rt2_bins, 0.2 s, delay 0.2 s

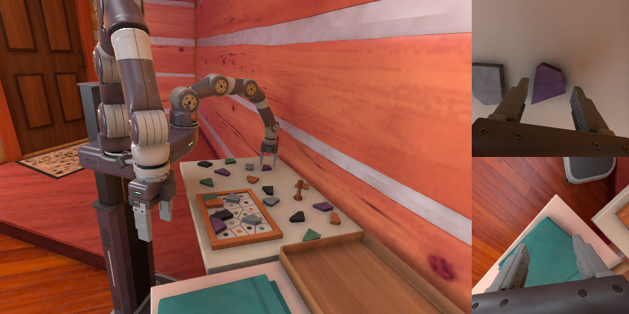R 307 -381 251, -1 0 -100, 1 100 0, 65. L 379 565 40, 0 0 -100, 99 14 0, 63. Base. Camera 608 -771 614, -28 88 -38, 94 32 5

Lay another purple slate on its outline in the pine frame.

0 128 128 128 128 128 128 79 128 128 125 128 128 128 85 128 128 128
